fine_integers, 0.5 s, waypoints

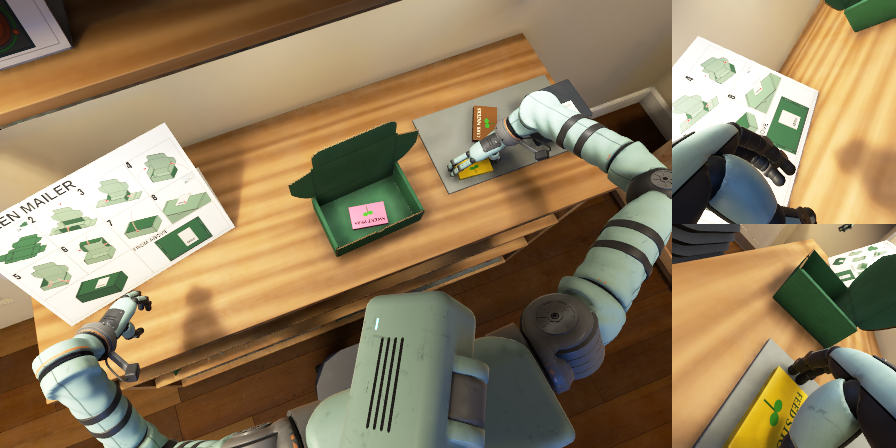R 483 -374 838, 0 0 -100, 9 100 0, 81, tips 13 -17 100, 17 95 101, 3 95 102. L 373 420 961, 0 0 -100, -91 42 0, 31, tips 13 -17 104, 18 -61 105, 3 -61 105. Base. Camera 132 82 1826, 32 -9 -94, -34 -94 -3
48323,-37419,83812,-1360,-31382,26,8060,1296,-1658,9976,1746,9490,10062,295,9539,10229,37325,41982,96135,16855,-26507,15,3149,1259,-1681,10437,1821,-6065,10481,306,-6114,10545,0,0,0

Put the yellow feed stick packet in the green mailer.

48356,-37370,83883,-1361,-31380,35,6743,1276,-550,10426,1742,8344,10531,316,8279,10509,37339,41989,96128,16854,-26506,22,3120,1275,-1688,10439,1818,-5999,10466,309,-6122,10549,-10,5,1
